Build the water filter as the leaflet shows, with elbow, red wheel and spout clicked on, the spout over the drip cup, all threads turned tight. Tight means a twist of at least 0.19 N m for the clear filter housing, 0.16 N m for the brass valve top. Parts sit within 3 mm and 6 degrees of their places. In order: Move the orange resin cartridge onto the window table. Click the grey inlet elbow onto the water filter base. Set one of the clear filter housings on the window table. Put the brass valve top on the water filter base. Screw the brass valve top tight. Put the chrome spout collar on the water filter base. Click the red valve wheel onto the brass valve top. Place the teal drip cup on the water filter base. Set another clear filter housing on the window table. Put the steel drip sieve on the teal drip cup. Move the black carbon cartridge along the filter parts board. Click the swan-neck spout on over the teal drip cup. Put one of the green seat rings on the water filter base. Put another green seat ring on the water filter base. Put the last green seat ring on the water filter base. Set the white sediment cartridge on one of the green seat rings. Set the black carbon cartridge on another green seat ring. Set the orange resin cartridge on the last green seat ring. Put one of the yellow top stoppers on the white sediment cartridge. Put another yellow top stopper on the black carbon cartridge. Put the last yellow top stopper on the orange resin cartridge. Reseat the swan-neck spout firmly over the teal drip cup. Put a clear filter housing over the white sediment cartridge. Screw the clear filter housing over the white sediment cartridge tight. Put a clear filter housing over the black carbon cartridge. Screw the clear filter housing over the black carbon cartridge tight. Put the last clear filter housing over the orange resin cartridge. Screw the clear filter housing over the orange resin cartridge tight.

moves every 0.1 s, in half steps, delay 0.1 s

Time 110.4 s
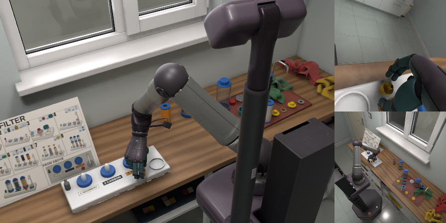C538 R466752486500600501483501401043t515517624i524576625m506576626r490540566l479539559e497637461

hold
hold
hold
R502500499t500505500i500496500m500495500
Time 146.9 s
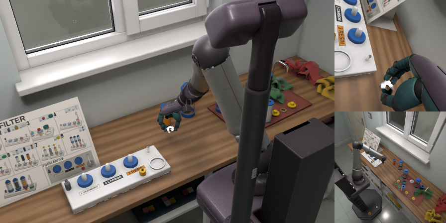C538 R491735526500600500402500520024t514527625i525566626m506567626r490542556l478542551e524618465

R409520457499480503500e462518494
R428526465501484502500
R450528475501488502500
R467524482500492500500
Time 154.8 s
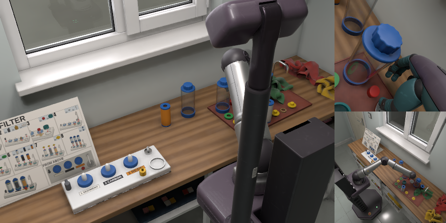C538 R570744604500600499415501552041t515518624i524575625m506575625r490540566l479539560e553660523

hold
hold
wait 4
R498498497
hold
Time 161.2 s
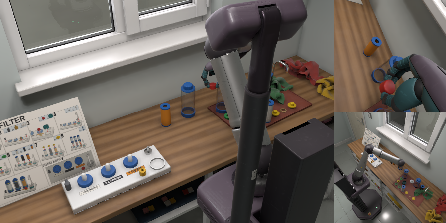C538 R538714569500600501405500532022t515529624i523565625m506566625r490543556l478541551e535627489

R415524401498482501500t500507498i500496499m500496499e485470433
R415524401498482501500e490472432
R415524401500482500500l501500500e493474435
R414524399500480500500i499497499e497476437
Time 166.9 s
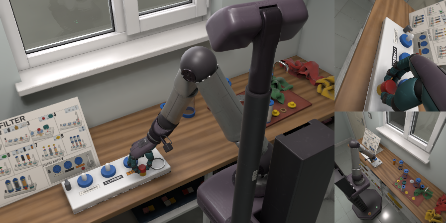C538 R466749486500600503403500477019t516529624i523563624m505565624r490543556l478541551e516622457

R504500500
R504492500
R504488500
R503488501
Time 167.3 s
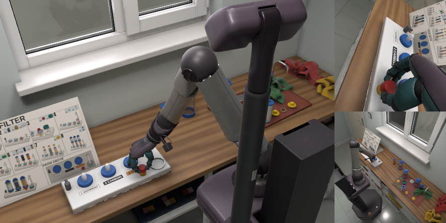C538 R466749486500600503403501477020t516529624i524563625m505565624r490543556l478541551e516622457

Rt502524491i498489497m500488496
Rt502527490i498487496m500486495
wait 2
R503490501t501514496i499493498m500493497
Rt500500499i499500500m499500500
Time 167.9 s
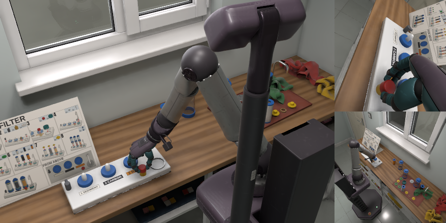C538 R466749486500600502403501477020t516530624i524564625m506565625r490543556l478541551e517621457

Rt500498500i500502500m500502500
R503490498t500496500i500504500m500504500
Rt500492500i500508500m501508500r500499502l500500501
Rt499491500i500508500m501508500r500497503l501498505
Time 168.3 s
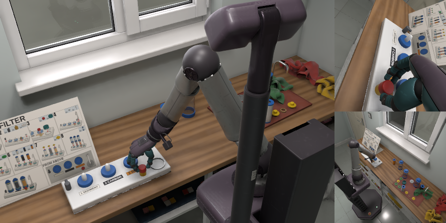C538 R466747486500600503403501477028t516526624i524568626m505569625r490543556l478541551e518621456

Rt499495500i500505500m501504500r500498506l501499504
Rr500499504l501498504
Ri500499500m500499500r500500503l501499504
Rm500499500r500500502l501499504
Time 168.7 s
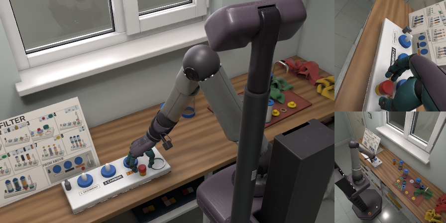C538 R466747486501600503403501477040t515519624i524574626m506575625r490540561l478539556e518621456

Rr500500502l500500503
Rr500500502
Rr500500502
Rr500500502
Rr500500502
hold
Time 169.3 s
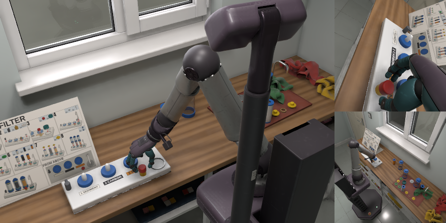C538 R466747486501600503403501477039t515519624i524574626m506574625r490540566l478539559e518621456

hold
R503480501t500489500i500512500m500512500
R505460502t500487500i500513500m500513500
R511438508
R522428515
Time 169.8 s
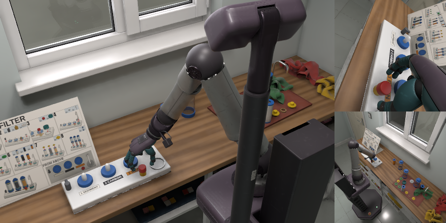C538 R467742487501600503403501477062t515508625i524585626m506586625r490540566l478539559e522618454

R543434531
R561446548500502500500
R582462564e533488507
R593472576498504501500e521494513
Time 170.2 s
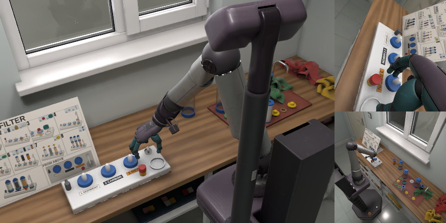C538 R474733492500600503402501478065t515507624i524586626m506587625r490540566l478539559e530614453

R600480581
R604484584497504499500
R605486586
R605488586499504498500
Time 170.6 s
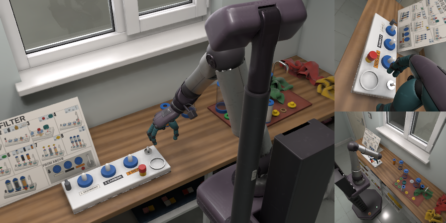C538 R490729506500600502402500480065t515507624i524586626m506587625r490540566l478539559e533614456

R604490584
R604490584500504500500e491516553
R606490583e489520559
R606490583500504500500e490524565
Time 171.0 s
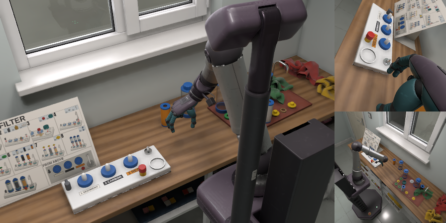C538 R510727523500600502402500482065t515507624i524586626m506587625r490540566l478539559e533616467

R606490583
R604490584499504498500
R604492584
R604492584498504501500e512538583
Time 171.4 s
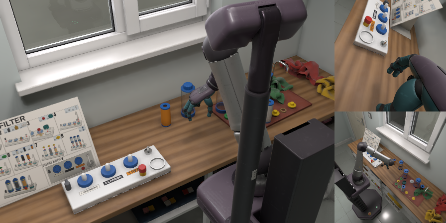C538 R525726536500600501401500484065t515507624i524586626m506587625r490540566l478539559e532620476

R604492584e516542583
R604490584500504500500e524546583
R604490584e533546580
R603490582500504500500e542548580
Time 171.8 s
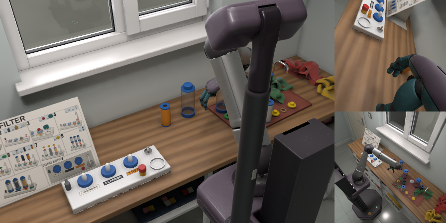C538 R545724553500600501401500486065t515507624i524586626m506587625r490540566l478539559e537629494

R603492582500504500500e550552577
R603492582500504500500e556558576
R603494582e564562574
R600498581500504500500e570566571
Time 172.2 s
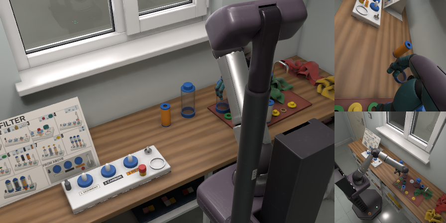C538 R563723568500600500401500488065t515507624i524586626m506587625r490540566l478539559e546638507

R591512573
R579528563
R560552546500502500500
R544570533
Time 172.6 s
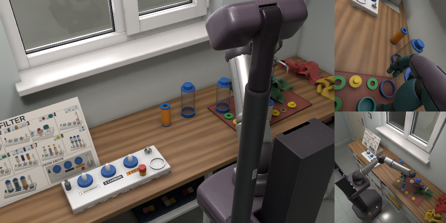C538 R576726579500600499401500489065t515507624i524586626m506587625r490540566l478539559e555647515

R527578519
R514576508e511548524
R505562502
R502546499
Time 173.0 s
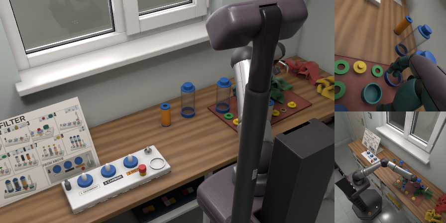C538 R580739583500600499401500490065t515507624i524586626m506587625r490540566l478539559e561657521

R499524498
hold
hold
hold
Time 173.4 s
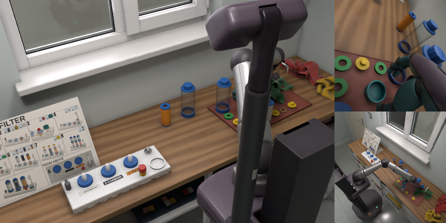C538 R580743583500600500401500490065t515507624i524586626m506587625r490540566l478539559e561660523

hold
hold
hold
R498498497
R496498497
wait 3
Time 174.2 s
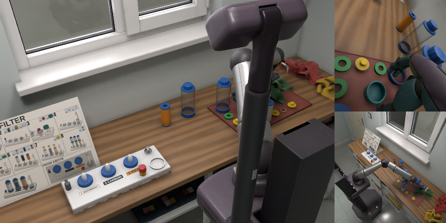C538 R580743583500600500401500490065t515507624i524586626m506587625r490540566l478539559e561660522

R499510498
R499524498
R498540497
R499550498502502499500
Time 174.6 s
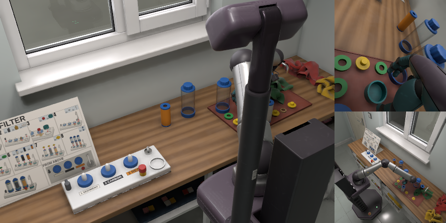C538 R580747583500600500401500490065t515507624i524586626m506587625r490540566l478539559e561661523

R499554498
R501550497
R500540496e499524510
R501530497e498522508
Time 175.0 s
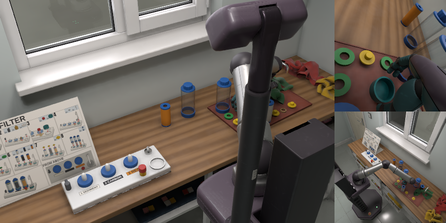C538 R580756583500600500400500491065t515507624i524586626m506587625r490540566l478539559e562665525

R499518498
hold
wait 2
Rt500506500i500496500m500495500
hold
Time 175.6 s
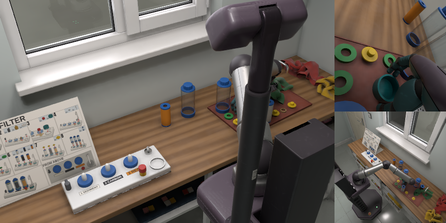C538 R580758583500600500400500491065t515507624i524586626m506587625r490540566l478539559e561667525

Ri500496500m500495500
Rt500504500i500495500m500495500
Rt500504500m500495500
Rt500504500i500495500m500495500
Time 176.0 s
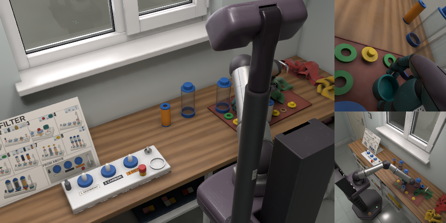C538 R580758583500600500400500491054t515512624i524582626m506581625r490540566l478539559e561667525

Rt500499500i500495500m500498500
Rt500500499i500499500
Rt500506499i500499499m500498499r500500499
Rt501512499i500498499m500496499r500500497l501501498
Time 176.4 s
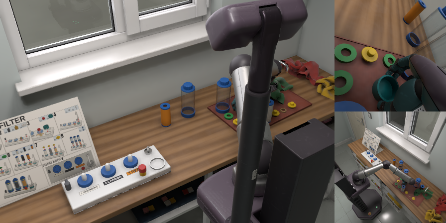C538 R580758583500600500400500491050t515512624i524578626m506578626r490540566l478539559e561667525

Rt501513499i499495499m500495498
Rm500494499r500500497l501501497
Ri499493500m500493499r500500497
Rt500511499l500500498
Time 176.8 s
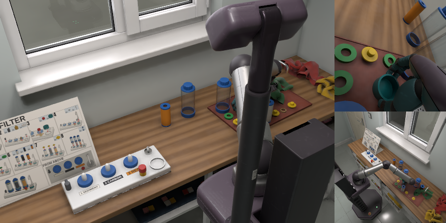C538 R580758583500600500400500491048t515515624i523578625m506578625r490540563l479540557e561667525

Rr500500497l500500498
Rl500500498
Rr500501497l500501498
hold
R501494497t501513498i500495499r500501498l500501498
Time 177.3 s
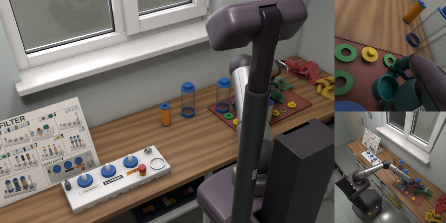C538 R580758583500600500400500491048t515514624i523577626m506577625r490541559l479541553e561667525

R501478497
R498458497r500501498l500501498
R498428497
R495404496
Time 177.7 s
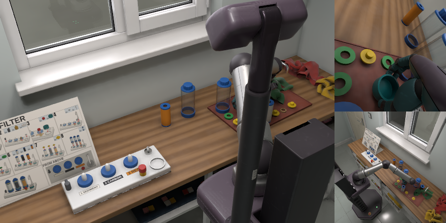C538 R580754583500600500400500491047t515515624i524578625m506577626r490542557l478542551e561665525

R490384490t500512499r499501499e481440474
R480378481
R462390469
R447412454
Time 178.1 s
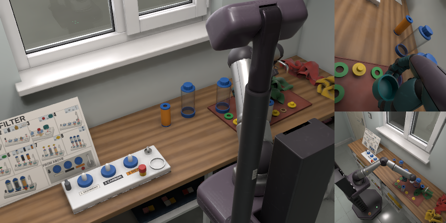C538 R578735581500600501400500491048t515515624i524578625m506577626r490542556l478542551e558655520

R426442438
R412468425e432432440
R403490417e427438435
R399504414e431444433
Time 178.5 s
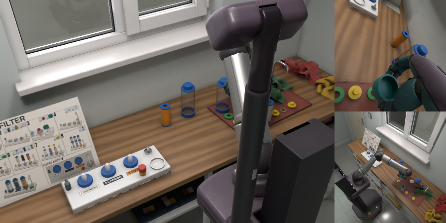C538 R565726571500600501400500491048t515515624i524578625m506577626r490542556l478542551e549642511

R397512413e440448433
R398516412e448452431
R398518412e454456430
R398518412e460460428
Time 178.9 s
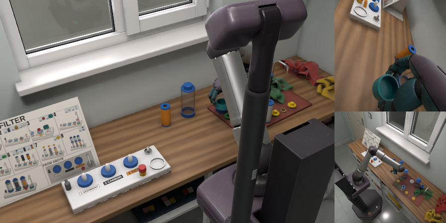C538 R547728556500600501400500491048t515515624i524578625m506577626r490542556l478542551e538632499

R398516412498498501500e466462427
R398516412e472466429
R399516414e476468429
R399516414e480470431
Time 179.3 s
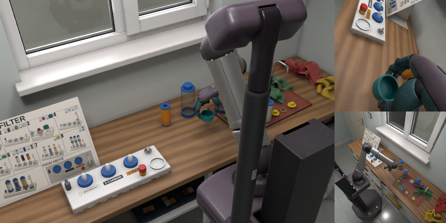C538 R530731541500600500401500490048t515515624i524578625m506577626r490542556l478542551e532625486

R399516414t502512498r500501500e485472433
R399516414e489476435
R399516414e491480439
R399516414e493482442
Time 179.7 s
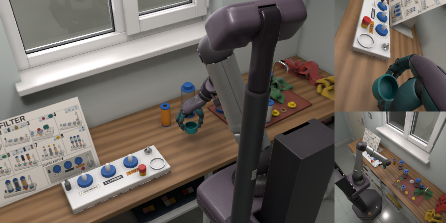C538 R512734526500600500401500490047t516515624i524578625m506577626r490543556l478542551e529620474

R399516414e493486447
R401518413e492488452
R406518418e488492458
R411520424e486498467
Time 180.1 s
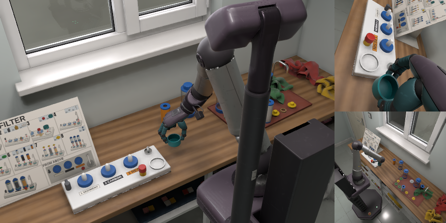C538 R495738511500600500401500490047t516515624i524578625m506577626r490543556l478542551e528618464

R427526435e479504479
R441532448t500512499
R459532463
R475526475
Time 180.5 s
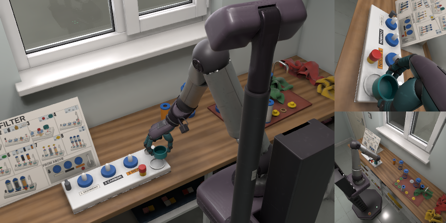C538 R482742501501600500401500490048t516515624i524578625m506577626r490543556l478542551e524618460

R488516486
hold
R501500497
hold
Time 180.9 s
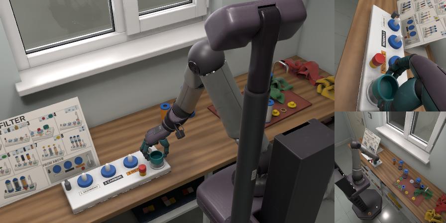C538 R479745498500600500401500490048t516515624i524578625m506577626r490543556l478542551e521619461

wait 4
R505498502
hold
hold
Rt499512498m500493498
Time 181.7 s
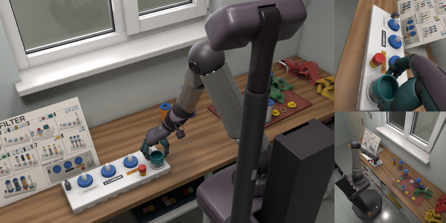C538 R479745499500600500401500490048t516515624i524578625m506577626r490543556l478542551e522619461

hold
hold
R503508501
R503518501
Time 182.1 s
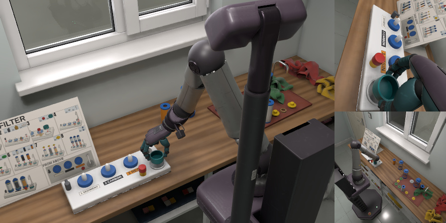C538 R479745499500600500401500490047t515515624i524578625m506577625r490543556l478542551e522619461

R503526501
R502528499
R502526499
R503520501
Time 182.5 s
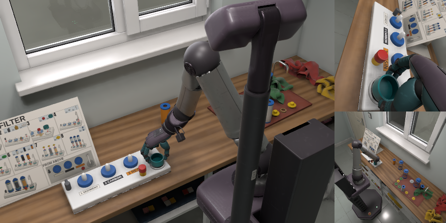C538 R479750499500600500401500490047t515515624i524578625m506577625r490543556l478542551e519622463

R503512501
hold
hold
Rt501512499
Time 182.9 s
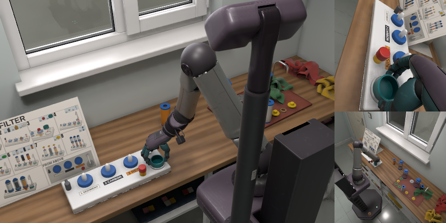C538 R479752499500600500401500490048t515514624i524578625m506577625r490543556l478542551e517623465

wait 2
Rt501506500i499497500m500497500
R502498499t500501500i500501500m500500501
Rt500498500i500502500m500502500
Rt500496500i500504500m500504500
R503498498t500493500i500507500m500509499r500499502l500499501
Rr500500504l501498505
Rt500497500m500504500r500499505l500499503
Rr500497505l501498505
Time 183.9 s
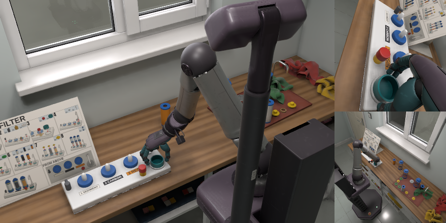C538 R479752499500600500401500490062t515508624i524584625m507585625r490542558l478541552e517623465

R502488499t500501500r500497504l500499504
R502470499r500499504
R504446500r500500502
R506424503500502500500r500500502l501500501
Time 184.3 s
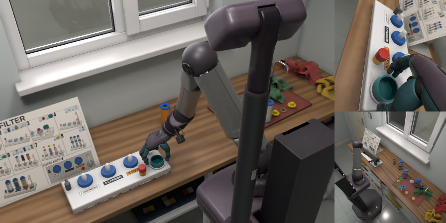C538 R479750499500600500401500490063t515507624i524585625m507586625r490540564l478539558e518622464

R517416514500504500500l501500501
R530420529502508499500e559468462
R549432546503514501500e552476473
R568442565503520501500
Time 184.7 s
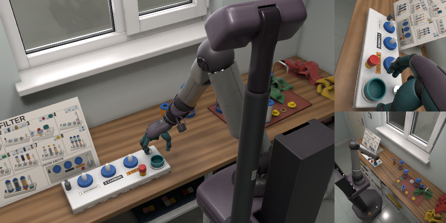C538 R481737501500600500400500492063t515508624i524586625m507586625r490540565l479539559e528616457

R582448578503522501500
R590452587503524498500
R591454589503524498500
R593456588503526498500
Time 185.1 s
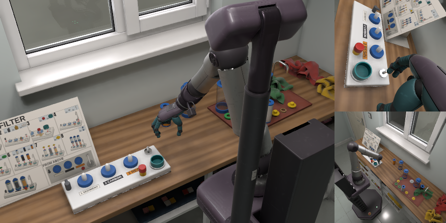C538 R494728513500600502400500504063t515508624i524586625m507586625r490540566l479539559e536613456

R593456588504526500500e510500510
R593456588504526500500
R593458588503526498500
R593460588503526498500
